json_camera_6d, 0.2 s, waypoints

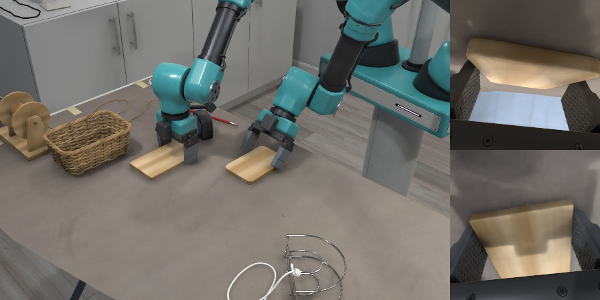R -120 -1 1263, 0 83 55, 71 39 -59, 90. L 91 12 1225, -46 88 3, 70 39 -60, 89. Camera 709, 0 -83 -55
{"right": {"position": [-0.120, -0.001, 1.263], "rotation": [0.704, -0.394, 0.591, 0.710, 0.387, -0.588], "gripper": 0.090}, "left": {"position": [0.091, 0.012, 1.225], "rotation": [0.541, 0.253, 0.802, 0.701, 0.391, -0.597], "gripper": 0.089}}

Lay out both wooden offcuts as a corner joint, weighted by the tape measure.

{"right": {"position": [-0.120, -0.002, 1.263], "rotation": [0.704, -0.394, 0.591, 0.710, 0.387, -0.588], "gripper": 0.076}, "left": {"position": [0.091, 0.012, 1.225], "rotation": [0.541, 0.252, 0.802, 0.701, 0.391, -0.596], "gripper": 0.076}}
